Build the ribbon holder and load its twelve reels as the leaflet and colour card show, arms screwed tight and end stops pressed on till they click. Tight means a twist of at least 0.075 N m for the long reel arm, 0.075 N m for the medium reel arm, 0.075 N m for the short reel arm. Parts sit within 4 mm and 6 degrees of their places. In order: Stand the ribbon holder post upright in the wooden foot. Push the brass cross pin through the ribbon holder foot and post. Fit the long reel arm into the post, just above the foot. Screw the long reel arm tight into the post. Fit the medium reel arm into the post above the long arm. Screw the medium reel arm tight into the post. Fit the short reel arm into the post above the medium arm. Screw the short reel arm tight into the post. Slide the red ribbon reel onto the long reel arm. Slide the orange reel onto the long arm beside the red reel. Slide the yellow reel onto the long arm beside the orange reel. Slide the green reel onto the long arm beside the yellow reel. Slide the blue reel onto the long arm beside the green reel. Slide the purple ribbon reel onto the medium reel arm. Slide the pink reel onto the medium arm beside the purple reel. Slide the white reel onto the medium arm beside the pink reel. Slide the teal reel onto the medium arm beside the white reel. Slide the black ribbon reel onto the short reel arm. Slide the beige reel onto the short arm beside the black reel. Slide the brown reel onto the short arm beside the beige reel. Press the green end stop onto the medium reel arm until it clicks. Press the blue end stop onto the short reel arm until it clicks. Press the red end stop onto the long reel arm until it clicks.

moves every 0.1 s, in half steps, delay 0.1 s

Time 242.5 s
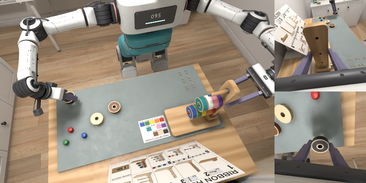C561 R421682340519593531402518508063e389621391 L591653325421557479474500597060e638629413

R624462480489460459500e521478467
R626460479488460457500e524482464
R626460479486462456500e526486463
R626462479484462457500e526488465
R625458477480462458500e530488463
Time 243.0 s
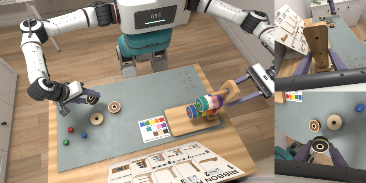C561 R455671334542585531420551469063e396616381 L591653325421557479474500597060e638629413

R625458477477464457500e532490462
R625458477475466456500
R625460477473468457500
R625460477471470458500
R625458477469470459500
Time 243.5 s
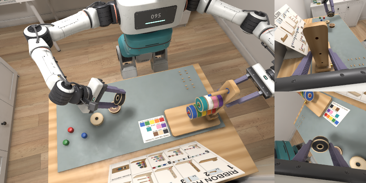C561 R489660328562572530459563434063e406615370 L591653325421557479474500597060e638629413

R625458477467472460500e544504461
R625458477465474458500e547504462
R622458476463478459500e548508464
R622458476461480460500e550516465
R622456476460480458500e555522466
